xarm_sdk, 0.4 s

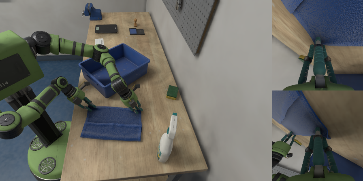R 371 221 902, 48 34 -81, -65 -47 -59, 26. L 592 383 900, 37 27 -89, -72 -52 -46, 25. Camera 919 -80 1690, -41 54 -74, 78 63 3
right.set_servo_cartesian([370.7, 221.0, 902.2, -143.9, -0.1, -54.1])
right.set_gripper_position(213)
left.set_servo_cartesian([591.7, 383.4, 900.2, -152.8, 0.0, -53.8])
left.set_gripper_position(209)

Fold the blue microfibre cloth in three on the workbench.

right.set_servo_cartesian([374.6, 210.1, 894.7, -144.0, -0.3, -54.2])
right.set_gripper_position(131)
left.set_servo_cartesian([594.3, 372.7, 893.5, -152.7, 0.2, -53.9])
left.set_gripper_position(118)
